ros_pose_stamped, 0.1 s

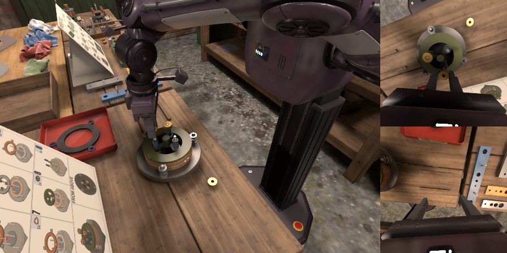R 408 -307 172, 0 1 -100, 18 -98 -1, 80. L 484 -18 145, 0 0 -100, 41 91 0, 26. Base. Camera 574 424 537, -30 -68 -66, -90 44 -5
right_pose: {position: {x: 0.4084, y: -0.3072, z: 0.1721}, orientation: {x: -0.996, y: -0.090, z: 0.000, w: 0.003}}
right_gripper: {position: 0.0802}
left_pose: {position: {x: 0.4843, y: -0.0182, z: 0.1446}, orientation: {x: -0.211, y: -0.977, z: 0.002, w: 0.002}}
left_gripper: {position: 0.0257}
base: {forward: 0.0000, left: 0.0000, turn_left: 0.000}

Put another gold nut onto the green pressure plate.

right_pose: {position: {x: 0.4084, y: -0.3070, z: 0.1722}, orientation: {x: -0.996, y: -0.090, z: 0.000, w: 0.003}}
left_pose: {position: {x: 0.4839, y: -0.0179, z: 0.1408}, orientation: {x: -0.213, y: -0.977, z: 0.002, w: 0.001}}
left_gripper: {position: 0.0000}
